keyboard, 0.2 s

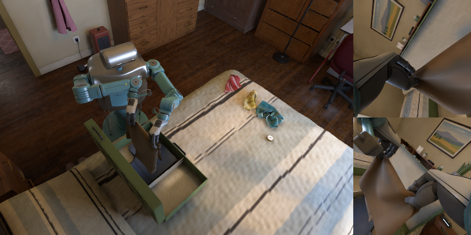R -171 1023 743, 1 93 -36, -21 -35 -91, 5, tips 14 33 124, 23 52 126, 4 53 125. L -39 1023 604, 1 88 -47, 44 42 79, 5, tips 17 -36 123, 21 -56 125, 4 -57 125. Base. Camera 1409, 6 79 61, 100 -7 0

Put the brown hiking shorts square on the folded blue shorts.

R> a1 f1 s1 x5 L> a2 f1 s2 x5
